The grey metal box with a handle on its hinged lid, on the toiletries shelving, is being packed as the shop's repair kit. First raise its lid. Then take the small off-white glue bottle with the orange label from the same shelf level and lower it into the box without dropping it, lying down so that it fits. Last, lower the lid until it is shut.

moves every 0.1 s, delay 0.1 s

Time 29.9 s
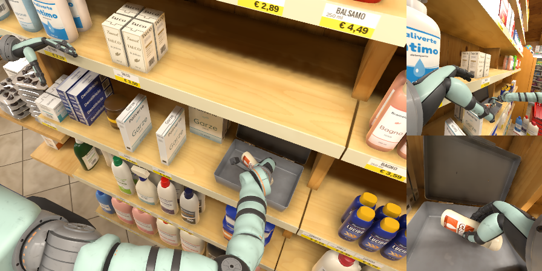C552 R543720389480587546585493552023t513520604i518555605m504556605e510662289 L409627405570545444428539443080t513510603i518411604m503411605e301658423

R499513499500500500500
R499508499
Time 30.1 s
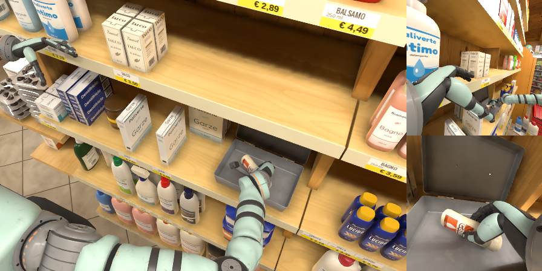C552 R543723389479586546585493552023t514520605i518555605m504555605e510663289 L409627405570545444428539443080t513510603i518411604m503411605e301658423

R498505500t502516496i499489496m500496498
Rt500505499i500496499m500499499
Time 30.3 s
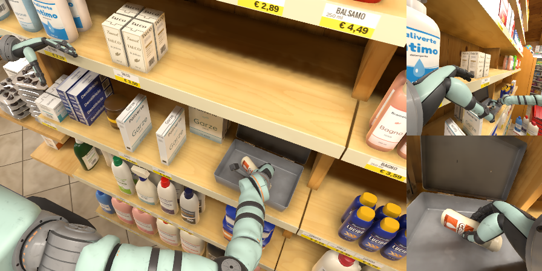C552 R543725389479586546585493552023t514520605i518555605m504555605e509665290 L409627405570545444428539443080t513510603i518411604m503411605e301658423

Rt499500500i500501500m500501500
Rt500499500i500501500m500501500
